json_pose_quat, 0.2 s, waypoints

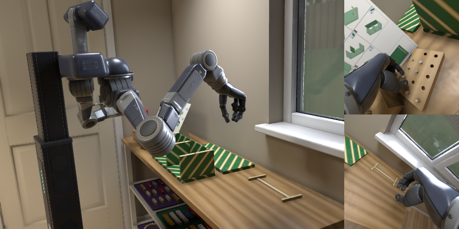R 403 -449 1093, 0 0 -100, 99 -17 0, 14, tips 15 32 125, 23 61 126, 6 61 126, -10 40 66, -22 39 60. L 544 389 806, 0 0 -100, -87 50 0, 7, tips 15 -31 124, 15 -63 125, 6 -44 74, -10 -40 66, -21 -39 60. Base. Camera -341 -1223 1330, 53 83 -20, 83 -55 -6
{"right": {"position": [0.403, -0.449, 1.093], "rotation": [0.002, -0.765, -0.644, -0.001], "gripper": 0.014, "thumb": [0.015, 0.032, 0.125], "index": [0.023, 0.061, 0.126], "middle": [0.006, 0.061, 0.126], "ring": [-0.010, 0.040, 0.066], "little": [-0.022, 0.039, 0.060]}, "left": {"position": [0.544, 0.389, 0.806], "rotation": [0.001, -0.501, 0.865, -0.001], "gripper": 0.007, "thumb": [0.015, -0.031, 0.124], "index": [0.015, -0.063, 0.125], "middle": [0.006, -0.044, 0.074], "ring": [-0.010, -0.040, 0.066], "little": [-0.021, -0.039, 0.060]}, "base": [0.000, 0.000, 0.000]}

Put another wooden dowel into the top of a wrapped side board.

{"right": {"position": [0.404, -0.449, 1.093], "gripper": 0.015, "middle": [0.006, 0.062, 0.126], "little": [-0.021, 0.039, 0.059]}, "left": {"position": [0.544, 0.390, 0.805], "thumb": [0.014, -0.031, 0.125], "index": [0.014, -0.063, 0.125]}}
